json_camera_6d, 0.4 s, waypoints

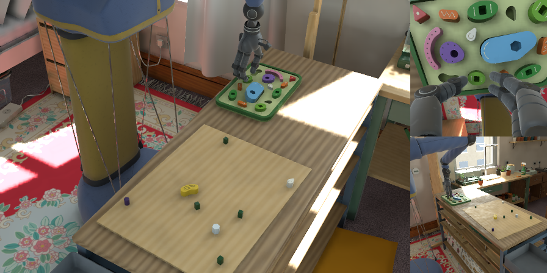R 166 -250 2106, -3 78 63, -65 46 -60, 45, tips 0 -35 177, 15 32 178, -15 33 178. Base. Camera 1185, 1 -78 -63
{"arm": {"position": [0.166, -0.250, 2.106], "rotation": [0.759, 0.427, -0.491, -0.650, 0.465, -0.601], "gripper": 0.045, "thumb": [0.000, -0.035, 0.177], "index": [0.015, 0.032, 0.178], "middle": [-0.015, 0.033, 0.178]}, "base": [0.000, 0.000, 0.000]}

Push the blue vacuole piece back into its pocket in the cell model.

{"arm": {"position": [0.149, -0.226, 2.069], "rotation": [0.804, 0.383, -0.454, -0.594, 0.502, -0.628], "gripper": 0.044, "thumb": [0.000, -0.034, 0.176], "index": [0.015, 0.033, 0.178], "middle": [-0.015, 0.033, 0.178]}, "base": [0.000, 0.000, 0.000]}
